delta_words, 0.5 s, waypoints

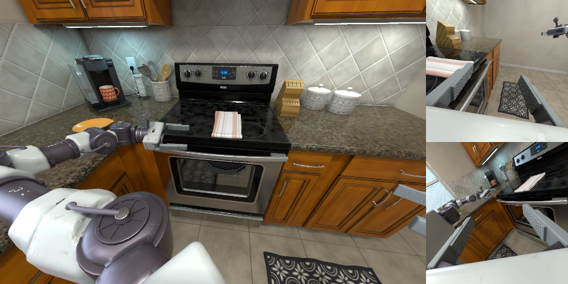R 337 228 138, -72 7 69, 68 25 69, 104. L -106 300 467, 99 10 6, 4 20 -98, 96. Camera 1333, 0 57 82, 100 0 0

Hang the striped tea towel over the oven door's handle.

R down 1 away 1 tipaway 0 L right 62 up 10 away 49 tipaway 4 ccw 4 tipleft 18 close 17
